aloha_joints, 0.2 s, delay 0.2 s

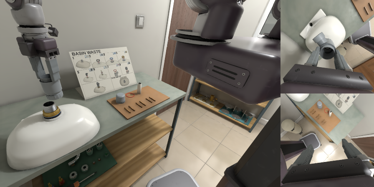R joints 8 -6 15 143 58 27 46, 318 -138 419, 26 35 -90, 94 -31 15, 94. L joints 55 41 26 76 0 38 88, 321 565 269, 0 0 -100, -59 -81 0, 48. Torso joints 910. Camera -181 443 458, 78 -37 -50, -39 -92 6
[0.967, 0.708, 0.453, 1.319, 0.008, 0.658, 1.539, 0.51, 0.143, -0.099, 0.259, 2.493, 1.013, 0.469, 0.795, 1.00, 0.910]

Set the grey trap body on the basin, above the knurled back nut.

[1.009, 0.787, 0.424, 1.238, -0.007, 0.684, 1.610, 0.41, 0.147, -0.098, 0.260, 2.492, 1.012, 0.469, 0.792, 1.00, 0.910]
